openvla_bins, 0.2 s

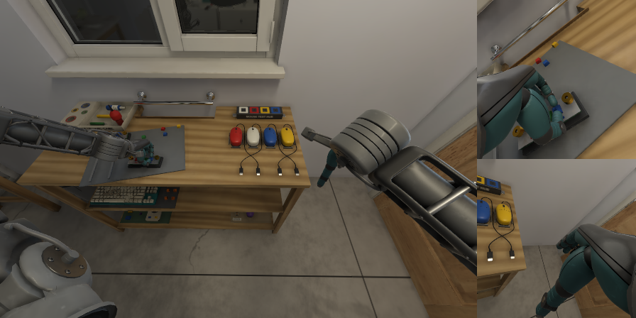R 244 24 472, 0 61 80, 65 -60 46, 96, tips 15 -12 123, 21 106 124, 4 106 125, -13 107 122. L -368 3 749, 2 62 78, -3 78 -62, 4, tips 18 -33 107, 18 -58 108, 7 -44 63, -10 -42 56. Camera 625, 0 -61 -80

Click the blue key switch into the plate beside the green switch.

128 128 128 128 128 128 255 128 128 128 128 128 128 128 128 128 128 128 128 128 132 131 128 128 128 0 128 122 125 129 133 125 128 127 128 128 128 128
